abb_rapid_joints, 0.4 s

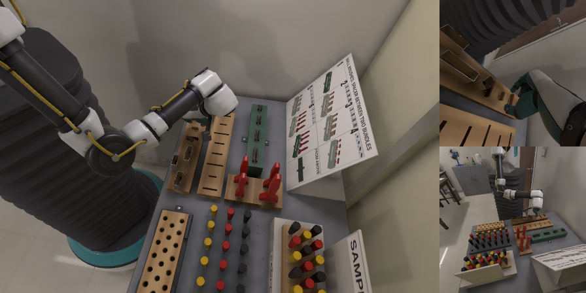R joints 5 25 93 68 -97 -118, 376 -255 49, 31 18 -93, -48 88 1, 19, tips 15 23 125, 15 70 125, 6 44 74, -10 40 66, -22 39 59. Torso joints 450. Base. Camera 14 -706 704, 43 39 -81, 70 -71 3
MoveAbsJ [4.9,25.4,93.5,68.3,-96.9,-118.2], vmax, fine, tool0;
g_MoveTo 18.9;
Set_thumb [14.6,23.1,124.6];
Set_index [15.4,70.1,125.1];
Set_middle [6.2,43.8,73.9];
Set_ring [-9.9,40.2,65.7];
Set_little [-21.5,39.3,59.4];
Set_torso [450.4];
Set_base [0.0,0.0,0.0];

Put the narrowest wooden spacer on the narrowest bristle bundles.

MoveAbsJ [6.6,23.0,91.5,65.9,-101.1,-124.4], vmax, fine, tool0;
Set_thumb [14.9,22.9,124.6];
Set_index [14.9,70.1,125.5];
Set_middle [6.4,43.4,73.4];
Set_ring [-9.9,40.2,65.0];
Set_little [-21.0,39.0,58.6];
Set_base [0.0,0.1,0.0];
